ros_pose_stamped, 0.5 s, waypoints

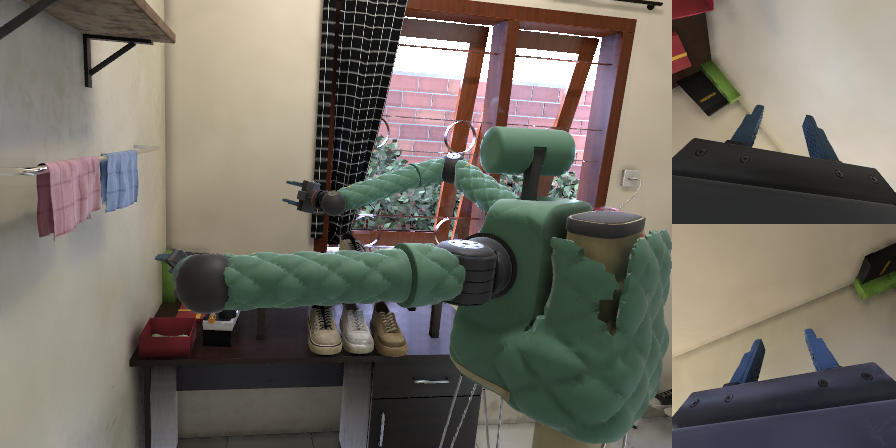R 938 71 1236, 97 22 8, 4 20 -98, 56. L 963 530 1019, 98 15 -15, 1 67 74, 56. Base. Camera -438 1146 1457, 71 -68 -19, -69 -72 6
right_pose: {position: {x: 0.9377, y: 0.0711, z: 1.2358}, orientation: {x: -0.487, y: 0.471, z: -0.404, w: 0.615}}
right_gripper: {position: 0.0565}
left_pose: {position: {x: 0.9628, y: 0.5298, z: 1.0190}, orientation: {x: 0.259, y: 0.712, z: 0.314, w: 0.572}}
left_gripper: {position: 0.0555}
base: {forward: 0.0000, left: 0.0000, turn_left: 0.000}

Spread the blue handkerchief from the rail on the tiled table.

right_pose: {position: {x: 0.9717, y: 0.1215, z: 1.2458}, orientation: {x: -0.422, y: 0.363, z: -0.445, w: 0.702}}
left_pose: {position: {x: 0.9571, y: 0.4802, z: 1.1090}, orientation: {x: 0.286, y: 0.529, z: 0.522, w: 0.605}}
base: {forward: -0.0001, left: 0.0000, turn_left: 0.000}
